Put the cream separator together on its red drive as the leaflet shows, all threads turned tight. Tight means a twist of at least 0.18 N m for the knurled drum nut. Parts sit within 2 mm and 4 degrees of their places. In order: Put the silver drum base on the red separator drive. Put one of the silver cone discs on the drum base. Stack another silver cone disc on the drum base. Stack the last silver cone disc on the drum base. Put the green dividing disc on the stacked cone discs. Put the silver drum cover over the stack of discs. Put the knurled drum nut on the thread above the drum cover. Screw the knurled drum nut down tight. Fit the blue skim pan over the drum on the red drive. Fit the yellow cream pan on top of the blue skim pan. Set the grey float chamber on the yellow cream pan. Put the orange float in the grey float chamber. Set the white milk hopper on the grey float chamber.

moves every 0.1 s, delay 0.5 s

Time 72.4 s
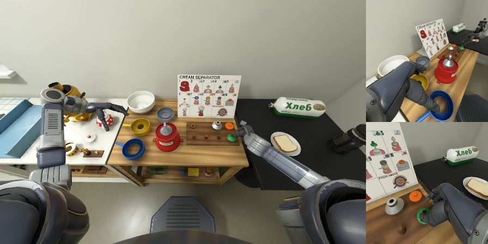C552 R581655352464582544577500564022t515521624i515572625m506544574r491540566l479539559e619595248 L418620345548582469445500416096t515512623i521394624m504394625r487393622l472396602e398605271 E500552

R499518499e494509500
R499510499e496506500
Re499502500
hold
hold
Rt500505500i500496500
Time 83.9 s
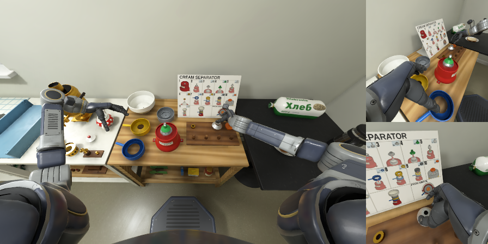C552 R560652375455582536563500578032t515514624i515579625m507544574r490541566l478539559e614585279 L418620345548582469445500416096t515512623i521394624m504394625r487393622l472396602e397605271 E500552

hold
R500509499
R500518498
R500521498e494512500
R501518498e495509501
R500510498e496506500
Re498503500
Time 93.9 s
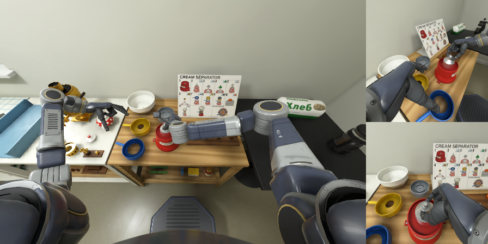C552 R477634349446582520534500594014t514527624i515566625m507545562r490543556l478542551e572576314 L418620345548582469445500416096t515512623i524395624m506394625r490460570l479461561e398605271 E500552

Rt500490500i500510500m500499505r500498504l500500503e505532488 L511501502t500488500i500510500m500512500
R500499499m500498507l500499503e505540483 Lt500495500i500505500m500505500
Rm500499508r500498507l501498506e502540481 Lt500497500m500505500
Rm499500506r500499505l500499504e499539479 Lt500501500i500501500m500501500
Rm499500505r500500504e496537478 Lt500493499i500505499m500505499r500500498l500500499
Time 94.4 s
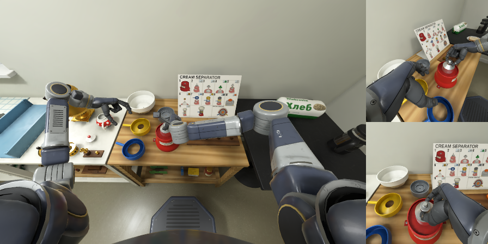C552 R478634349446582520534500594019t515524624i515570625m507545562r490543556l478542551e572579314 L431615348543586472446500416065t515494624i524415626m506412625r490460567l479461559e401606274 E500552

Rr500500502l500500502e494535477 Lt500498500i500501500m500501500r500500499l501500500
Rm500500502r500500502e491534475 Lt500493499i500503499m500504499r500500499
Rr500500502e488531474 Lt500501500i500498500m500499500r500500501l500500501
Rl501500501e487528475 L501499499i500498500
Rr500500501e485526475
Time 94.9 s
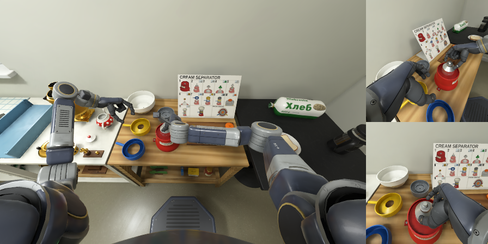C552 R477634349446582520534500594032t515515624i515579625m507544571r490540562l479540556e573596306 L431616348543586472446500416049t515486624i524422626m506421625r490460567l479461559e401606273 E500552

R502495499e487519480 L511501502501499502500
R504485499l500499501e493506494 L534507509503499505500
R513478498500498500500 L553513514505499508500
R532481497500493500500 L561514516505499509500e516506511
R548487497500489500500 L561513516505498508500e516503514
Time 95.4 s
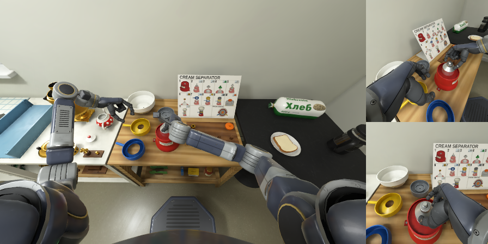C552 R477634349447582520534500594032t515514624i515579625m506544574r490541565l479540559e567616289 L431616349543586472446500416044t515483624i524423625m506423625r490460566l478461560e401606274 E500552

R557492496500486501500 L561513515506498508500e518502517
R561494495500485500500 L560514515506498508500
R562494495500485500500e538499464 L559514516506498508500
R563495495500485500500e536493469 L559514516505498508500
R563496496500485500500e534490474 L559514516505498509500
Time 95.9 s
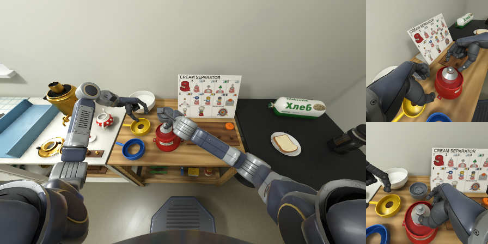C552 R484627349446582517530500595032t515514624i515579625m506544574r490540566l479539560e570618285 L450621355535591477447499415045t515483624i524423625m506423625r490460566l478461560e407609277 E500552

R563496496500485500500e530487479 L559515517506498509500
R562495495499485500500 L558517517507498509500
R561494495499484500500 L555522515507498509500
R561494495500484500500 L548532513505498508500
R561494495500485500500 L537542511504498506500
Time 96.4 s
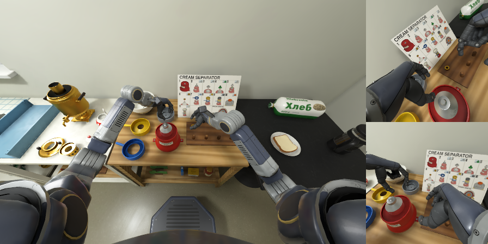C552 R519624346443582501501500600032t515514624i515579625m506544574r490540566l479539560e594619263 L485630365519597488450499413045t515483624i524423625m506422625r490460566l478461560e421607292 E500552

R560495495500485499500e520478504 L522548507503499504500e525502502
R557495495500485499500e520476508 L509546503
R553494495500486500500e516476511 L500535501501499501500
R544495496500488500500e512479512 L498522499
R532497497500491500500e509483511 L498509499
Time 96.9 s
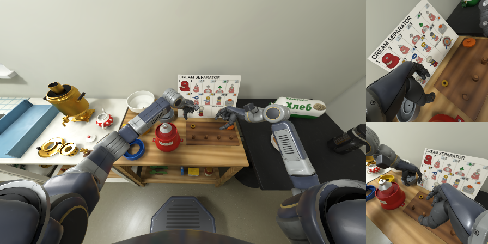C552 R550621344444582486476500597032t515514624i515579625m506544574r490540566l479539560e604612257 L512641374504600497453499412045t515483624i524423625m506422625r490460566l478461560e437603302 E500552

R520498497500494500500
R509498498 L498499500
hold
hold
hold
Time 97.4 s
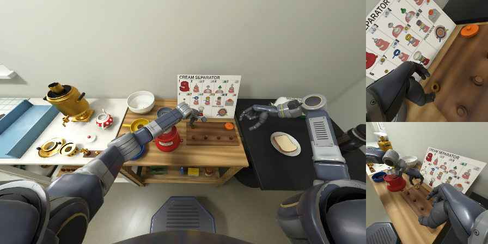C552 R582619342450582471450500587032t515514624i515579625m506544574r490540566l479539560e614599262 L518662376500600500454499411045t515483624i524423625m506422625r490460566l478461560e446605301 E500552

hold
R498500499
R497500500 L498499499
hold
R498500499 L498499499
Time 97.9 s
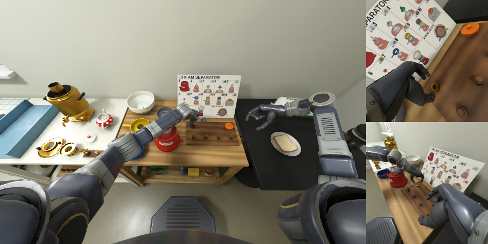C552 R586619341451582469447500585032t515514624i515579625m506544574r490540566l479539560e614598263 L518662376500600500454500411045t515483624i524423625m506422625r490460566l478461560e446605301 E500552

hold
hold
L499509499
L499518499
L499520498
L500516498501500499500
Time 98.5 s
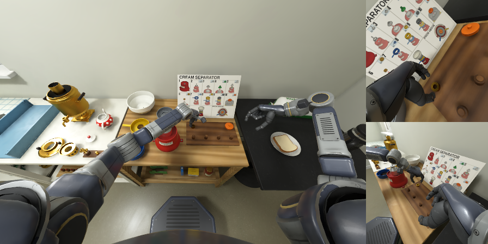C552 R586619341451582469447500585032t515514624i515579625m506544574r490540566l479539560e614598263 L517662376500600500454500411045t515483624i524423625m506422625r490460566l478461560e446605301 E500552

L500509498
L499503499
hold
hold
R499499499 Lt500496500i500504500m500503500
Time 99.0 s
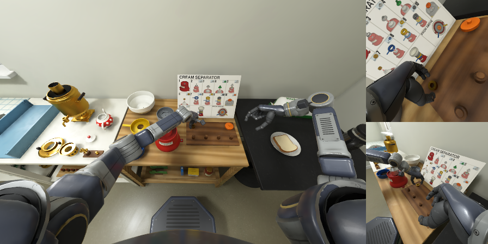C552 R586619341451582469447500585032t515514624i515579625m506544574r490540566l479539560e614598263 L517669376500600500454499411045t515483624i524423625m506422625r490460566l478461560e447607300 E500552

Li500505500m500504500
Lt500495500
Li500505500m500504500
Lt500497500i500505500m500504500
Lt500497500m500504500
Lt500497500i500505500m500504500
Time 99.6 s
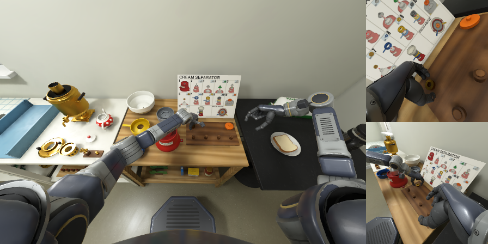C552 R586619341451582469447500585032t515514624i515579625m506544574r490540566l479539560e614598263 L517671376500600500454500411043t515482624i524424625m506424625r490460566l478461560e448607299 E500552

Lt500496500i500505500m500504500
Li500505500m500504500
Lt499496500i500505500m500504500
Lt500496500i500501500m500504500
Lt500501500m500504501
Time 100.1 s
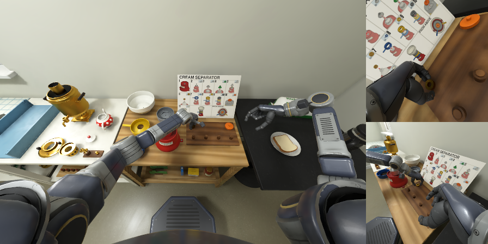C552 R586619341451582469447500585032t515514624i515579625m506544574r490540566l479539560e614598263 L517671376500600500454500411032t515478624i524432625m506430625r490460566l478461560e448607299 E500552

Lt500501500i500499500m500504501
Lm500504500
Lm500506500
Lt500497499i499502499m500501499
Lt500492499i499504499m500502499r500500498l501500498
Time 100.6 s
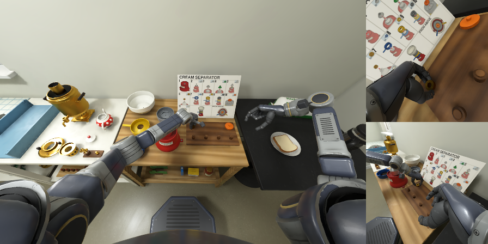C552 R586619341451582470447500585032t515514624i515579625m506544574r490540566l479539560e614598263 L517671376500600500454500411025t515476624i524436626m506435625r490460566l478461560e448607299 E500552

Lt500490498i499505499m500502498r500500497
Ll501500497
Lm500503499r500500497
Lr500500497l500500498
Lr500500497l500500498
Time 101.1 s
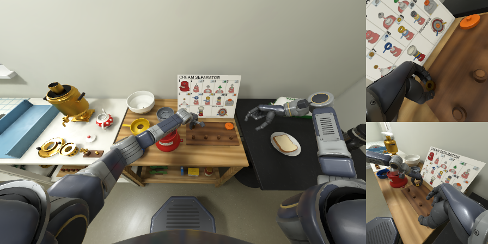C552 R586619341451582469447500585032t515514624i515579625m506544574r490540566l479539560e614598263 L518671376500600500454501411025t515478624i524436626m506440626r490460566l478461560e448607299 E500552

Lr500500497l500500498
L499498499
L499488499500499500500r500499498l500499498
L499475499500497500500
L499461499500495500500
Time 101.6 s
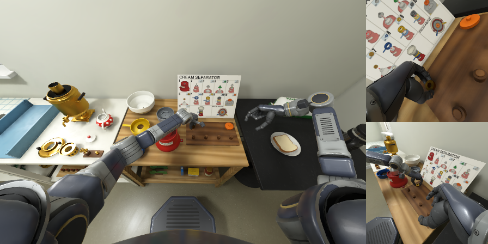C552 R586619341451582470447500585032t515514624i515579625m506544574r490540566l479539560e614598263 L517671376500600500454500411022t515475624i523437625m506439625r490460562l479461556e448607299 E500552

L498452498500494500500t501493499r500499499l500499499
L496448497500493500500e493487510
L494449495500492500500e493486510
L489450493500491500500r499499499e493488508
L485453490500491500500e492491506
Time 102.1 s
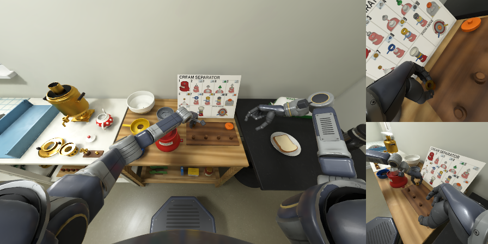C552 R586619341451582469447500585032t515514624i515579625m506544574r490540566l479539560e614598263 L517666376500600500456500410022t515475624i523437626m506439626r490459559l479460553e447607300 E500552

L484462489500488500500e494493505
L484472490499486500500
L485481491499484500500
L486487491500483500500
R499499499 L486490490500482501500
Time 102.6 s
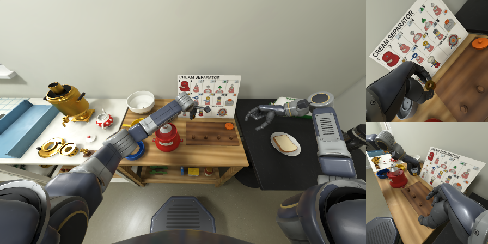C552 R586619341451582469447500585032t515514624i515579625m506544574r490540566l479539560e614598263 L515640374501600501469501405022t515475624i523437626m506439626r490458558l478459553e442602303 E500552

L484491490500482501500
L483493489500483500500
L481495488499483500500
L479496487499483500500
L478498487500483500500
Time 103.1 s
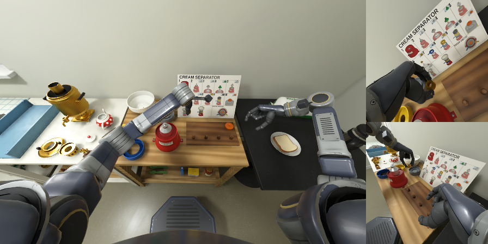C552 R586619341451582469447500585032t515514624i515579625m506544574r490540566l479539560e614598263 L506625369501600501499501400022t515475624i523437626m506439626r490458558l478459552e440600304 E500552

L478499486500482500500e496503497
L478499485500482500500
L477499486500483500500
L478499486499483500500e494500499
L480499487500484500500e477474514
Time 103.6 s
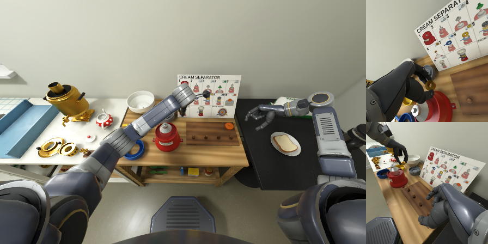C552 R586619341451582469447500585032t515514624i515579625m506544574r490540566l479539560e614598263 L496622362501600501532500405022t515475624i523437626m506439626r490458558l478459552e440602303 E500552

L480500488500485500500e465451523
L479501489499484501500e469449520
L482501490499484500500e482455515
L486503491499488500500e488468509
L489508493e490482503
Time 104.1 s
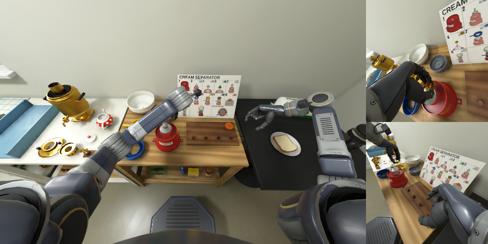C552 R586619341451582469447500585032t515514624i515579625m506544574r490540566l479539560e614598263 L486622356501600501559500419022t515475624i523437626m506439626r490458558l478459552e438604301 E500552

L493508495e493493500
Le497497500
hold
hold
hold
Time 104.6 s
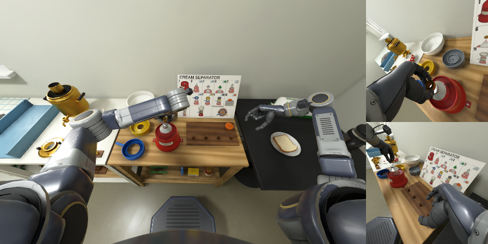C552 R586619341451582469447500585032t515514624i515579625m506544574r490540566l479539560e614598263 L476623350500600501579501439022t515475624i523437626m506439626r490458558l478459552e423580310 E500552

L499501499
L499503499e501497501
L499504499500499500500e500493502
L500504499e500493502
L500504498e500494502
L499503499e500493502
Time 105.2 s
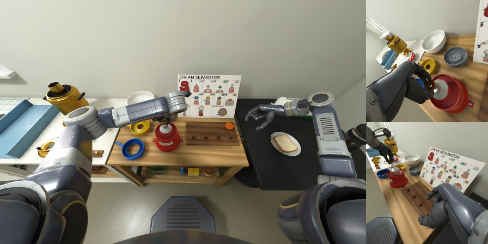C552 R586619341451582469447500585032t515514624i515579625m506544574r490540566l479539560e614598263 L475625349500600500579500439022t515475624i523437626m506439626r490458558l478459552e422579310 E500552

L499503499e498494501
L499504499e499495501
L499503499e500496501
hold
hold
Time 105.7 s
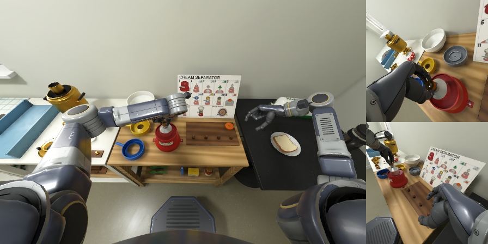C552 R586619341451582469447500585032t515514624i515579625m506544574r490540566l479539560e614598263 L475627349500600500579500439022t515475624i523437626m506439626r490458558l478459552e422577310 E500552

L499500499500522500500
L499500499500544500500t501489498i499506498m500505498l500500499e463486486
L498501498500552500500i499507498r500499499
L499501498500553500500e455486474
L500500498500553500500r500499499e457484471
